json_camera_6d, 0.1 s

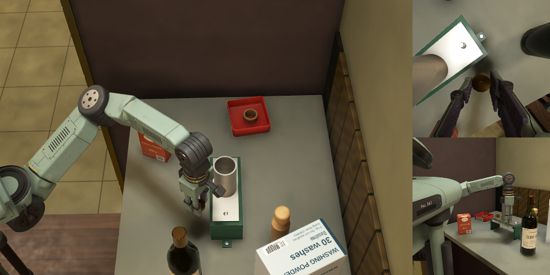R -20 178 1485, 4 60 80, -59 66 -47, 31. Base. Camera 1442, -4 -60 -80
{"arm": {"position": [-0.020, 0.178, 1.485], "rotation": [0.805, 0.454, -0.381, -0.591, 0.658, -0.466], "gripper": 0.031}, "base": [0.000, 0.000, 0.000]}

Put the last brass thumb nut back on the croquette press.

{"arm": {"position": [0.015, 0.180, 1.479], "rotation": [0.893, 0.339, -0.296, -0.448, 0.727, -0.521], "gripper": 0.000}, "base": [0.000, 0.000, 0.000]}
